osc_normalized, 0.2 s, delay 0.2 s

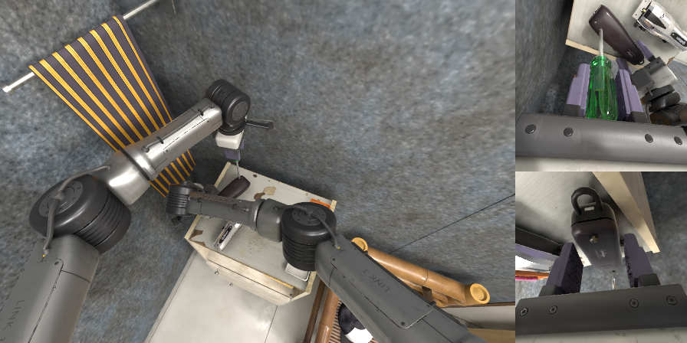R 556 60 39, 29 -41 -86, 82 57 0, 50. L 618 -18 212, -1 -1 -100, -92 38 0, 28. Base. Head -10 60. Camera 226 -12 767, 49 -9 -87, -17 -98 0

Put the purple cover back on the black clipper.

[0.006, -0.020, 0.082, -0.016, -0.012, 0.159, 0.79, 0.021, -0.025, 0.003, 0.000, 0.000, 0.000, 1.00, 0.000, 0.000, 0.000, 0.000, 0.000]
